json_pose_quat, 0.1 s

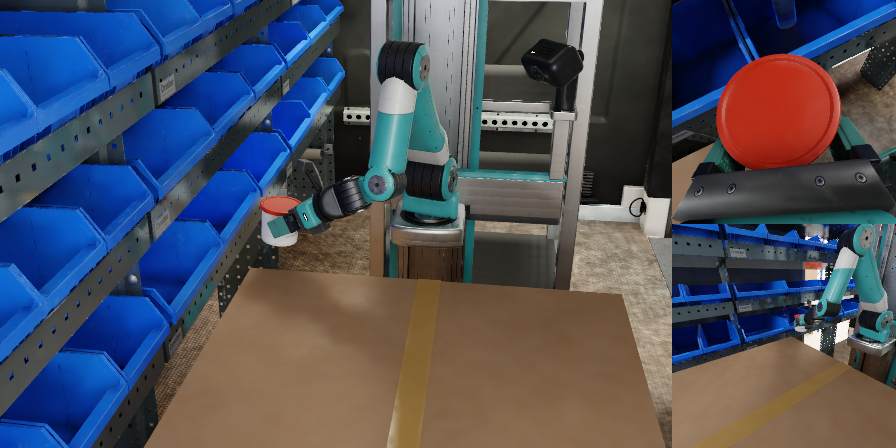R 432 -399 723, -24 -84 -49, -95 30 -5, 82. Camera 2025 8 1454, -90 -17 -41, -18 98 -1
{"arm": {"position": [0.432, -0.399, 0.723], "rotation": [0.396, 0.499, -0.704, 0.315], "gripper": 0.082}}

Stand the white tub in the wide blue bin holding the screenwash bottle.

{"arm": {"position": [0.410, -0.440, 0.729], "rotation": [0.412, 0.457, -0.720, 0.322], "gripper": 0.073}}
